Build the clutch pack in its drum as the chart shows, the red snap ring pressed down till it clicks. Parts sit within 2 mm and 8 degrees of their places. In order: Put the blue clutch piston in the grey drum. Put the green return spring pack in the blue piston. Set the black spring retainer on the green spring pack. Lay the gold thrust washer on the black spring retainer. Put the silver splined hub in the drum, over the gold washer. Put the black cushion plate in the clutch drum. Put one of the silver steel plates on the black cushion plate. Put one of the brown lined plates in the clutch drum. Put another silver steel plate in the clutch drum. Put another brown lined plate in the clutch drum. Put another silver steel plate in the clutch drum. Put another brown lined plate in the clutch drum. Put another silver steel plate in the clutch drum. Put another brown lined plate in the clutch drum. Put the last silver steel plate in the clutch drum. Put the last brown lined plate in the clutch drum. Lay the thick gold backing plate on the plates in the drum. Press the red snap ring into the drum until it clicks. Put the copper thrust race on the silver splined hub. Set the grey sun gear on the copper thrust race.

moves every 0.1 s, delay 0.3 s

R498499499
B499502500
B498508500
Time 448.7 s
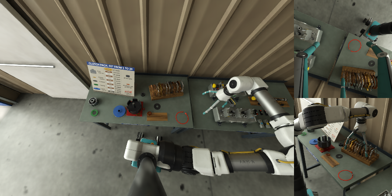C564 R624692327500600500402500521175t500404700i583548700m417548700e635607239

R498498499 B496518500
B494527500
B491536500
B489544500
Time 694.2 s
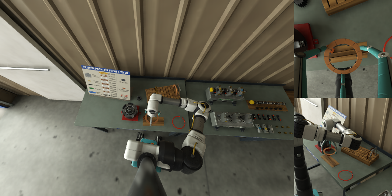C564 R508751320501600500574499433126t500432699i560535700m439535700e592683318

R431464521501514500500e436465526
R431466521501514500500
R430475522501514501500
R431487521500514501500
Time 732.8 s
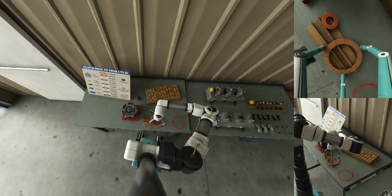C564 R526774315500600500590500543128t500430700i561535700m439536700e612683304

R497477500
R492460502501501500500
R485447504500503500500
R472440508500506499500
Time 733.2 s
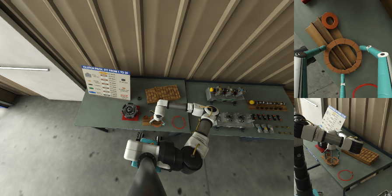C564 R526772315500600500590500543126t500431700i560534700m439535700e613682305

R459441511500508499500
R446447515500510499500
R438455518500512500500e444484538
R432462519500513500500e438485537
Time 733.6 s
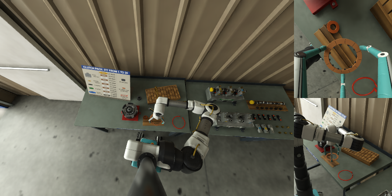C564 R522758317500600500592500540126t500431700i560534700m440535700e607676311

R430466520500514500500e435487533
R429469520500514500500
R428469521500515500500
R428470521501515500500
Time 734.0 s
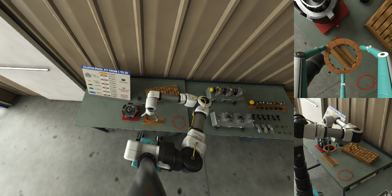C564 R504745322501600500596500529126t500431700i560534700m440535700e589672323

R427472521501515501500
R427480520501514501500
R429493520501514501500
R439515517501512500500
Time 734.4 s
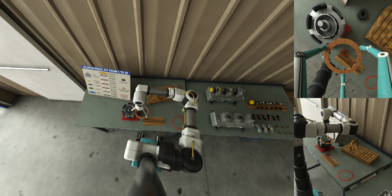C565 R484736329501600499599499514126t500431700i560534700m440535700e569668330

R453534513501510500500
R471541507
R485538503
R493525501
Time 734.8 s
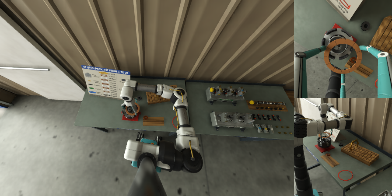C565 R464734336501600499600499500126t500431700i560534700m440535700e550668331

hold
hold
hold
hold
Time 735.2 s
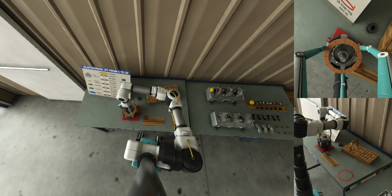C565 R459745337501600500600499496126t500431700i560534700m440535700e547672330

hold
R500499499
hold
R500499499
hold
R500499499
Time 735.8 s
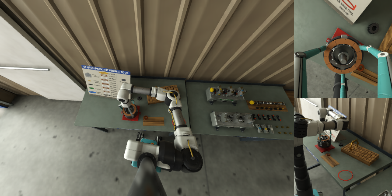C565 R459746337501600500600499496126t500431700i560534700m440535700e547673330

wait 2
R500501500
R501502500499499500500
R501504500
R501506500
R500508499
R499509499
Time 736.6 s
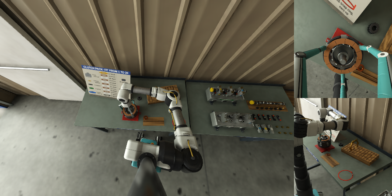C565 R459747337501600500600499496126t500431700i560534700m440535700e547673330

R499510499
R499511499
hold
hold
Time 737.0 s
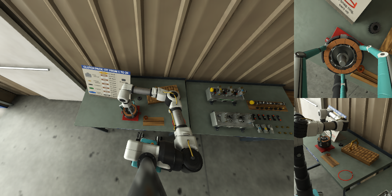C565 R459750337501600499600499497126t500431700i560534700m440535700e547674330

hold
hold
hold
hold
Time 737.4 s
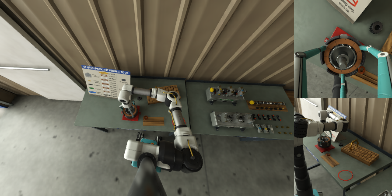C565 R459752337501600499600499497126t500431700i560534700m440535700e547675330

R499500500t500505500i494496500m507497500
Rt500502500i498499500m502499500
Rt500499500i501500500m499500500
R499499499t500498500i501501500m499500500
Rt500498500i501501500m498501500
Rt500498500i502501500m498501500
Rt500493500i506503500m494504500
Ri506503500m495503500
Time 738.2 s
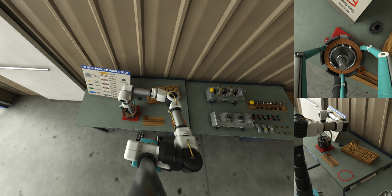C565 R459752337501600499600499497129t500429699i561535700m438536700e547676330

hold
Ri501501500
R499497499
R499488499
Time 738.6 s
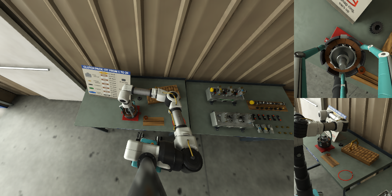C565 R459752337501600499600499497141t500423699i567538700m433539700e547676330

R500476500t500503500i498499500m501499500
R506463505500499500500t500509500i494497500m506496500
R515455511500498500500t500512500i490495500m509495500
R530459521500497500500t500512500i490495500m509495500
R543466530500497500500t500512500i491494500m509495500
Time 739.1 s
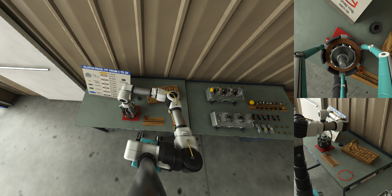C565 R459748338500600499600499497140t500424699i566538700m433538700e548673330

R552474536500496500500t500512500i490494500m509495500
R556478539500496500500t500512500i490494500m510495500
R557480540500496500500t500512500i490494500m510494500e547491496
R557480541500496500500t500512500i490494500m510494500
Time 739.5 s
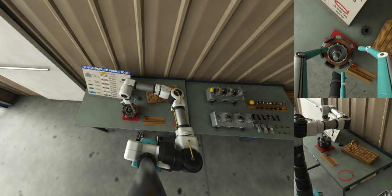C565 R466738343500600499600500499114t500439699i555532700m444532700e554667331

R557480541500496500500t500512500i490494500m510494500
R557480541500495499500t500512500i490494500m510494500
R557480540500495499500t500512500i489494500m511494500
R557480540501495499500t500512500i489494500m511494500
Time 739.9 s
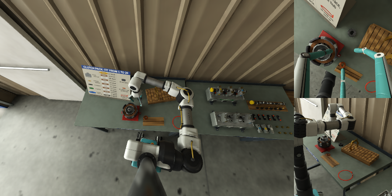C565 R483732355500600499600500503083t500455699i542524700m457525700e568664330

R557480540501496500500t500512500i489494500m511494500
R557480541501496500500t500505500i489494500m511493500
R557480541500496500500t500505500i495497500m510494500
R556482540500496500500i495497500m505497500
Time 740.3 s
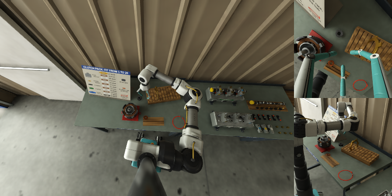C565 R502725368500600499600500509047t500474700i527515700m472517700e582659327

R550494536500496500500i496498499m503498499
R542509530t500507498i490494497m508495497
R529530520501498499500t500501500i499500500m501500500
R515546511i502501501
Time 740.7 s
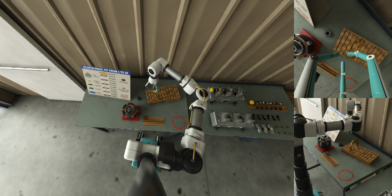C565 R518721379500600499599500512029t500480700i519511700m482510700e588656325

R505550504t500497501
R501546500
R499539499t500499500
R499533498
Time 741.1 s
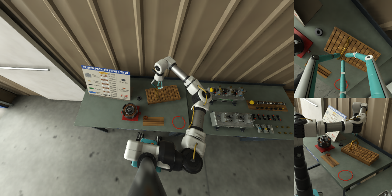C565 R528726387500600500599500515022t500482699i515509699m485509699e591659324

R499529499
R499525499
R499517499
hold
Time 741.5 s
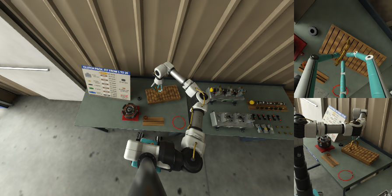C565 R529741388500600500599500515025t500481699i516509700m484510700e590666323

hold
hold
hold
hold
